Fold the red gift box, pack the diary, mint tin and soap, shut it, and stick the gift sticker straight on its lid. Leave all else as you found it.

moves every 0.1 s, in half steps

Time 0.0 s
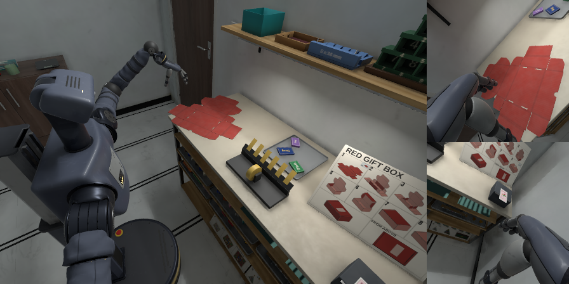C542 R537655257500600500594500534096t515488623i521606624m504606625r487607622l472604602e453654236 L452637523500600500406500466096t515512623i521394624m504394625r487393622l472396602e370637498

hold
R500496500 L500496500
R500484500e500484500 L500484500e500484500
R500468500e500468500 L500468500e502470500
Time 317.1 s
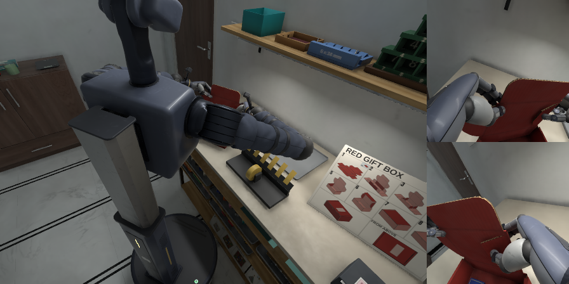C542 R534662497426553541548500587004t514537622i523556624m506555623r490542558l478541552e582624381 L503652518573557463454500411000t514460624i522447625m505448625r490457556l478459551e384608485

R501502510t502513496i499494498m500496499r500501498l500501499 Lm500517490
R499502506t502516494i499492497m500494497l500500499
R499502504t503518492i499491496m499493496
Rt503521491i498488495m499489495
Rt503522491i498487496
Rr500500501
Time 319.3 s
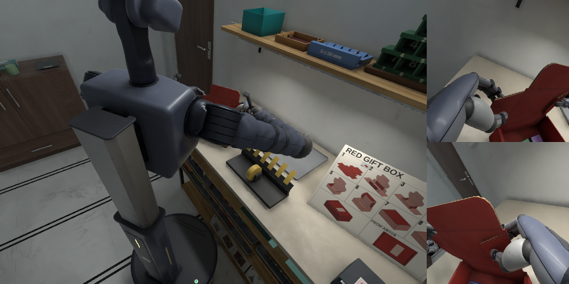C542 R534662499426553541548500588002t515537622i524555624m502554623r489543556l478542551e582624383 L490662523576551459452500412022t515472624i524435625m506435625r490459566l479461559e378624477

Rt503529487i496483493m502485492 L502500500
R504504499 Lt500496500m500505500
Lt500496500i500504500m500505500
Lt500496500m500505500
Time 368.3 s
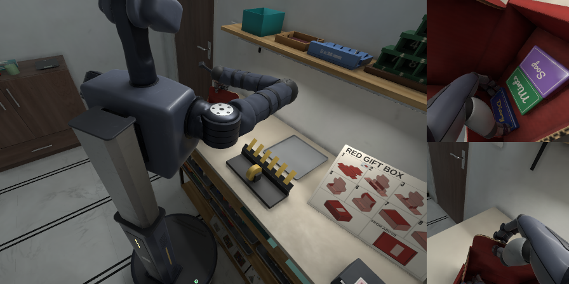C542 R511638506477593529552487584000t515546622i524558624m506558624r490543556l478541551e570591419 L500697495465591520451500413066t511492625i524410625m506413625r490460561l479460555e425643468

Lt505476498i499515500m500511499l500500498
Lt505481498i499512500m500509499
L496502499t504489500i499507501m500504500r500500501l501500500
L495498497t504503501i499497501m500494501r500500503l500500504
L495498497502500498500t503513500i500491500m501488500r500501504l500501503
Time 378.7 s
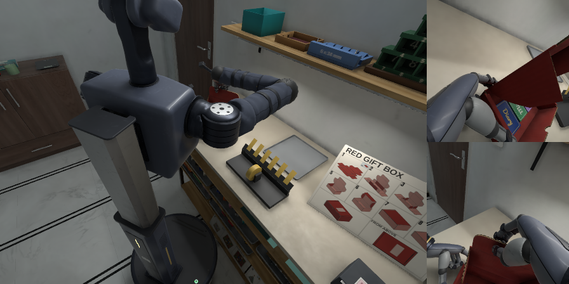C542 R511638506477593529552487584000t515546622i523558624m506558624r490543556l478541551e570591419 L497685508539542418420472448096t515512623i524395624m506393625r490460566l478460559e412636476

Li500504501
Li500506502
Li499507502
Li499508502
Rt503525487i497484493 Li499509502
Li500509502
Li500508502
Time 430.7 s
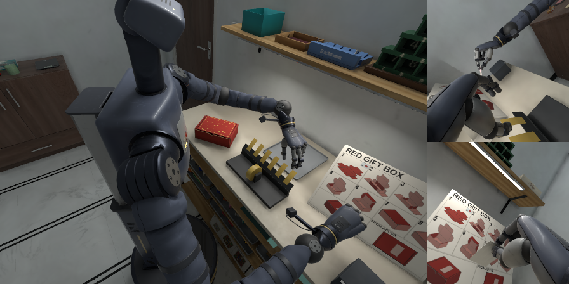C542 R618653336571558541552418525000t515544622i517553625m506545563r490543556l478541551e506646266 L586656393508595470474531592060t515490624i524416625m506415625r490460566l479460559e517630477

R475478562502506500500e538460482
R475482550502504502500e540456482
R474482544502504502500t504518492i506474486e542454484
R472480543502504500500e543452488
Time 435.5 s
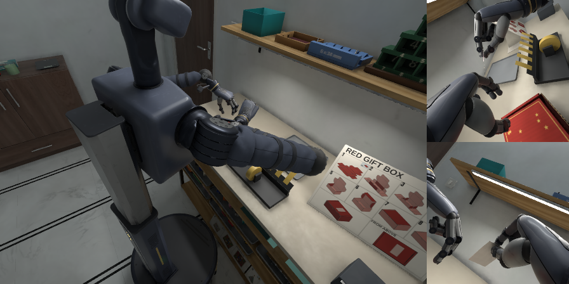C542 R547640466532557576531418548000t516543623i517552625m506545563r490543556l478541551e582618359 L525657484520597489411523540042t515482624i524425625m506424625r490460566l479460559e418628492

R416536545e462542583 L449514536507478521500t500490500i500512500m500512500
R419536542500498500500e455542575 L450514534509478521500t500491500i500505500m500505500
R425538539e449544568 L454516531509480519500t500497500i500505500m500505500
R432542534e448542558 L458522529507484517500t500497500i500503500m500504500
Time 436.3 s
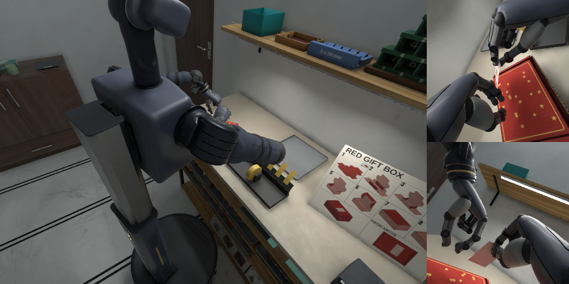C542 R519659481532557576531418549000t515543623i517552625m506545563r490543556l478541551e562635384 L506669497500600500402500521012t515466622i523439624m506438624r490460565l479461559e406623493

R464554517e459528520 L478540515t500504501i500499500m500498501r500500501l500500501
R479534509 L487526510t501495499i500503500m500502500r500500499l500500499
Lt499507502i501496501m500497502r500500501l500500501
R500500500
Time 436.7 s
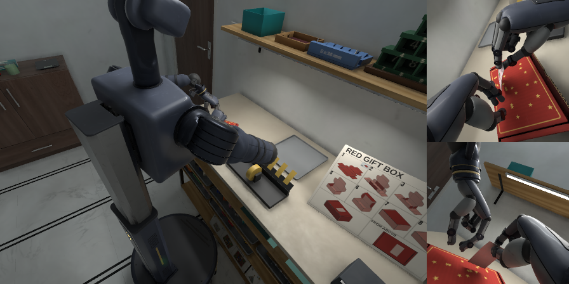C542 R516665483532557576531418548000t515543623i517552625m506545563r490543556l478541551e556639387 L504673499500600500402500521011t516465623i523440625m506439624r490460565l479461559e403624492

Lm500497501
hold
hold
hold
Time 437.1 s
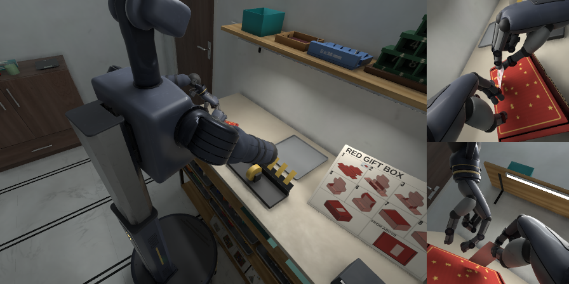C542 R516665483532557576531418549000t515543623i517552625m506545563r490543556l478541551e556639387 L504673499500600500402500521020t515471624i524436625m506436625r490460566l479461559e403624492

R498500502
hold
R500500500
hold
L500500500500498500500
R500504502502500498500
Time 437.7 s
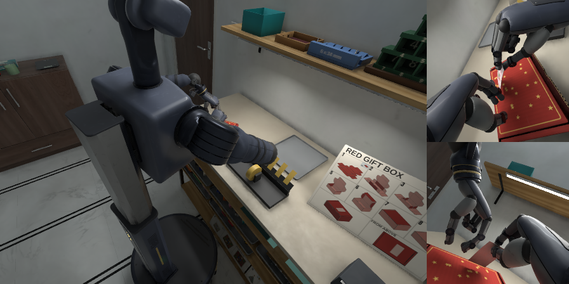C542 R516665483532557576531418549000t515543623i517552625m506545563r490543556l478541551e556639387 L504673499500600500402500520020t515471624i524436625m506436625r490460566l479461559e403624492

R501512504503502495500
R499516504503502495500
R500514502
R500514498
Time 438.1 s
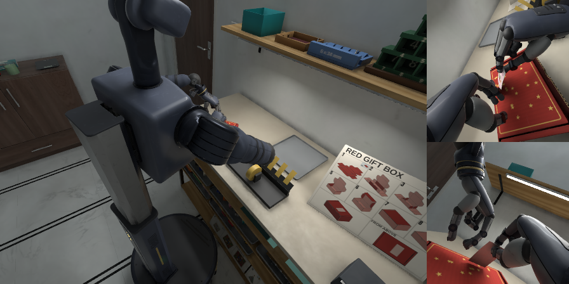C542 R516667484534555577529417547000t515543623i517552625m506545563r490543556l478541551e554640388 L504673499500600500402500520020t515471624i524436625m506436625r490460566l479461559e403624492

R497520490
R494524485
R494524485
R496520488
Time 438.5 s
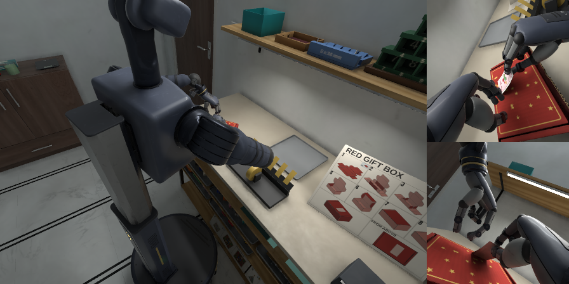C542 R515672481534555577529417547000t515543623i517552624m506545563r490543556l478541551e553643386 L504673499500600500402500520020t515471624i524436625m506436625r490460566l479461559e403624492

R497518490
R497518492
R497514496e496500503
R500506498
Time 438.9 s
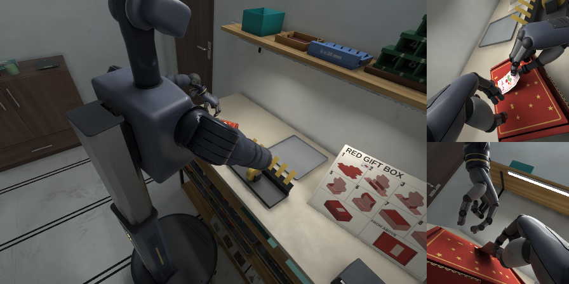C542 R514676480534555577529417547000t515543623i517552624m506545563r490543556l478541551e552644385 L504673499500600500402500520020t515471624i524436625m506436625r490460566l479461559e403624492

hold
hold
hold
L523508491500502498500
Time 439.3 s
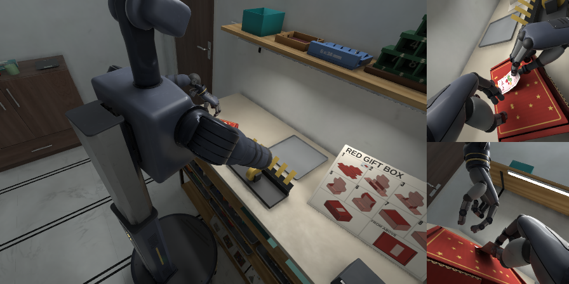C542 R514676480534555577529417547000t515543623i517552624m506545563r490543556l478541551e552644386 L504673499500600500402500520020t515471624i524436625m506436625r490460566l479461559e403624492

L546518483499502494500
R500500500 L558522479499502494500
L554520482499502496500
L546520483
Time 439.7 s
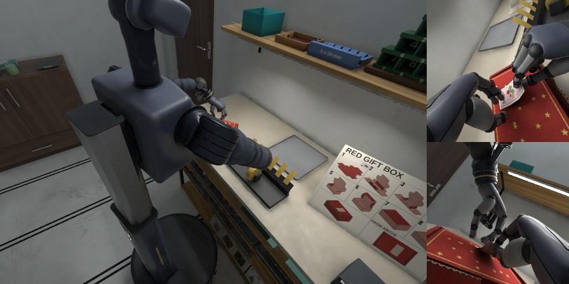C542 R514676480534555577529417547000t515543623i517552624m506545563r490543556l478541551e552644386 L515677495503600499402504522020t515471624i524436625m506436625r490460566l479461559e412629491

L536520485500500498500
L521520491
L508518497
L500512500
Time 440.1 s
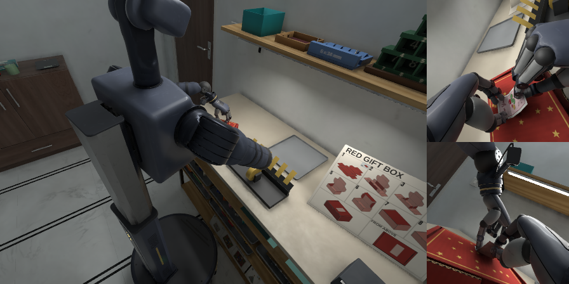C542 R514676480534555577529417547000t516543623i517552624m506545563r490543556l478541551e552644386 L520681493504600499402505522021t515471624i524436625m506436625r490460566l479461559e417631490

hold
hold
R500496498t503514494i504480490
R499492496t501505498i501493497
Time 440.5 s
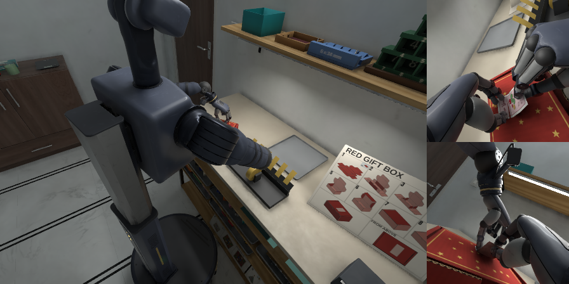C542 R514676480534555577529417547000t516543623i517552624m506545563r490543556l478541551e552644386 L520681493504600499402504522020t515471624i524436625m506436625r490460566l479461559e417631490

R499490494t500499500i500501500
R497488490t500498500i500502500 Lt499499501
R494490487t500498499i500504500
R493492481t499498499i499505500
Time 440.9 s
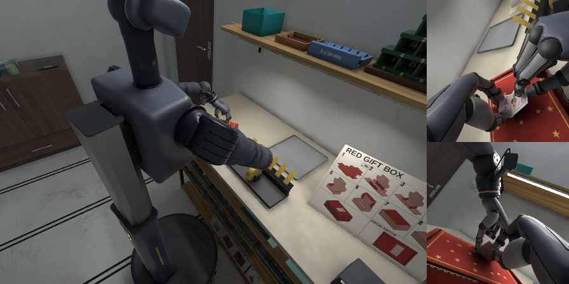C542 R513674478534555577529417547000t516537624i517553624m506545563r490543556l478541551e552644385 L520680493504600499402504522020t516470625i524436625m506436625r490460566l479461559e417631490

R490494473t499491500i499511501m500498503r500498504l500500503 Lt498500500
R489494467t499487501i498510501m500499507r500499503l500499503
R484492460t500487501i499508501m500499505r500498507l501498506e504504487
R481486452t500491500m500500503r500499504l500499503e506504487
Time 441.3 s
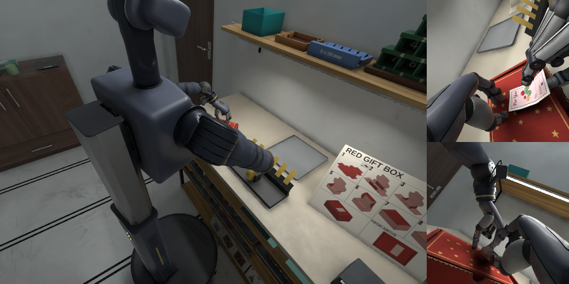C542 R510673471534555577529417547013t515526624i515565625m506543568r490542560l478540554e553645382 L520681493504600499402504522020t515471625i524436625m506436625r490460566l479461559e417631490

R478476447t500495500m500500502r500500504l500500503e508506483
R480472444i500501500m500500502r500500502l500500502e506506483
R487480464t500500501m500500502r500500502
Rt500501501m500500502r500500502
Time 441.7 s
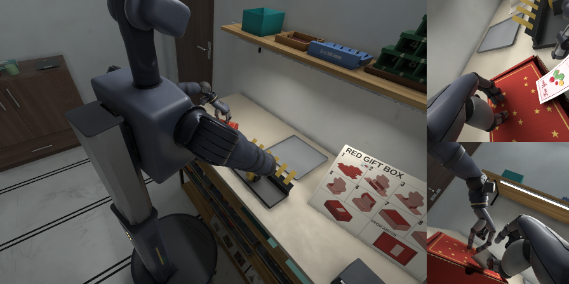C542 R506668461534555577529417547018t515522624i515566626m506543570r490541564l478540558e555646379 L520681493504600499402504522020t515471625i524436625m506436625r490460566l479461559e417631490

Rt500503501m500500502r500500502l501500501
Rt500503500m500500502r500499501
Rt500503500m500500502r500499501l500500501
Rt500503500
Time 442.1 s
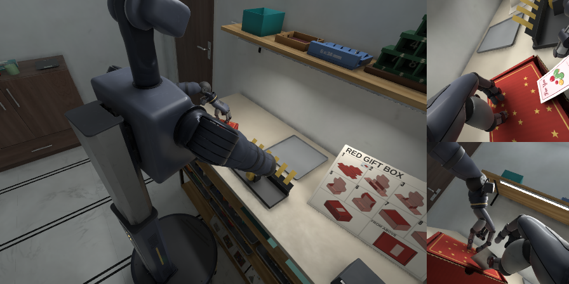C542 R506668460534555577529417547015t515525625i515567625m507543573r490540566l479539559e555646379 L520681493504600499402504522020t515471625i524436625m506436625r490460566l479461559e417631490

Rt500503500m500501502 Lt500500499
hold
hold
R502500502
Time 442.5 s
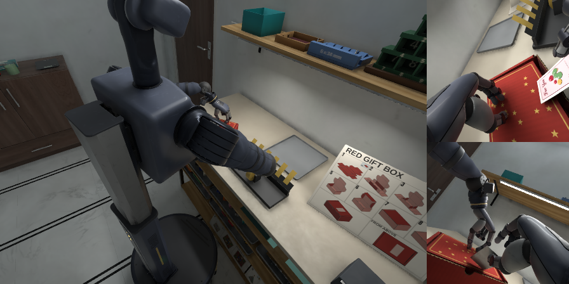C542 R506668461534555577529417547013t515527625i515567625m507544575r490540566l478539559e555646379 L520681493504600499402504522020t515471624i524436625m506436625r490460566l479461559e417631490

Lt500500501
hold
hold
R500494502 L498498500
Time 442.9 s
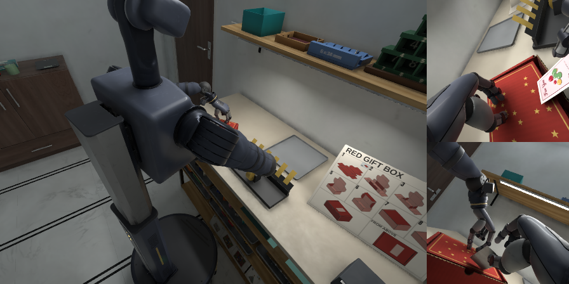C542 R506667461534555577529416547013t515527625i515567625m507544575r490540566l478539559e555646379 L520681493504600499402504522020t515471624i524436625m506436625r490460566l479461559e417631490

R503484504t500500499 L496486501500500502500
R506472511496496499500 L478470503504500516500
R507464521491492495500 L456462506506500527500
R513470536485486492500t499500500e533456519 L439470513505500521500
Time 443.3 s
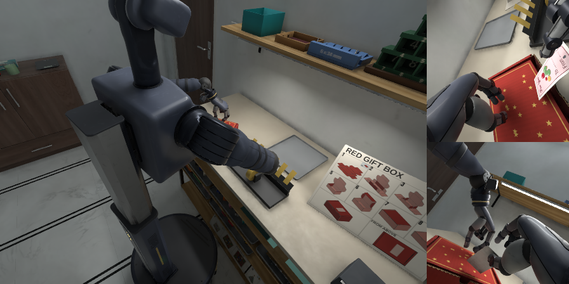C542 R507663462533556576528417549013t515528624i515567625m507544575r490540566l478539559e557643380 L517677494497600501402497522020t515471624i524436625m506436625r490460566l479461559e416627492

R518482550478480491500e538444523 L434484518
R521490558476478489500t499499500e537440521 L442494519
R521492558476478489500e533442519 L458500514
R522494555480482491500e525448519 L479500507
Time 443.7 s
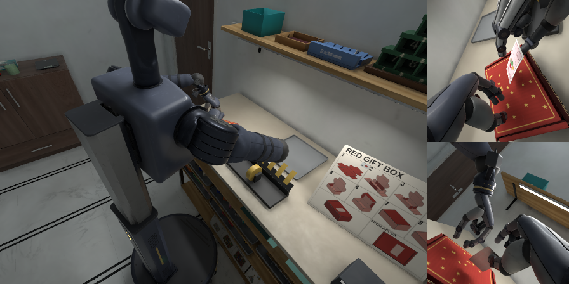C542 R510660473527565571514424564013t514527624i515567625m507544575r490540566l478539559e565631385 L504674497490600503403490522020t515471624i524436625m506436625r490460566l479461559e407624493

R524500553485486494500e515460518
R521508549t501500501e505476518
R516512542
R508506525
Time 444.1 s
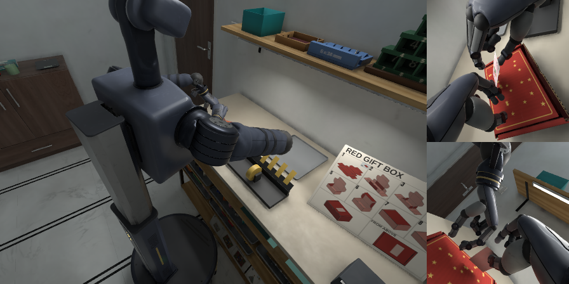C542 R515661484524570567506430571014t515526624i515567625m507544575r490540566l478539559e566625388 L502674498490599503403490522020t515471624i524436625m506436625r490460566l479461559e406624493

R503502508500500500500
hold
Rt500501500
hold
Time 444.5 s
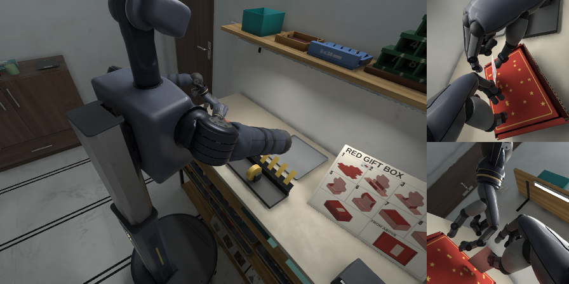C542 R516662486524570567506430571013t515527625i515567625m507544575r490540566l478539559e566625389 L502674498490599502403490522020t515471624i524436625m506436625r490460566l479461559e406624493

hold
Rt500500499
R498500498
hold
